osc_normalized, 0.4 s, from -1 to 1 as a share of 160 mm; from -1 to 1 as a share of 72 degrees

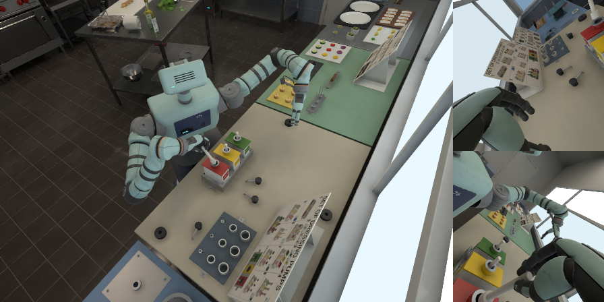R 383 -42 266, -5 34 -94, -16 93 34, 5, tips 13 31 104, 20 48 106, 6 49 105. L 412 380 250, 0 0 -100, -82 58 0, 46, tips 13 -10 104, 20 -68 106, 5 -68 105. Base. Camera 1020 -205 1019, -59 24 -77, 45 89 -7

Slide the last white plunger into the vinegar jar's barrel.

[0.003, 0.002, -0.041, 0.051, 0.028, 0.005, 1.00, 0.000, 0.000, 0.000, 0.000, 0.000, 0.000, 0.000, 0.000, 0.000, 0.000, 0.000, 0.000, 0.000, 0.000, 0.000, -0.14, 0.000, 0.000, 0.000, 0.000, 0.000, 0.000, 0.000, 0.000, 0.000, 0.000, 0.000, 0.000]
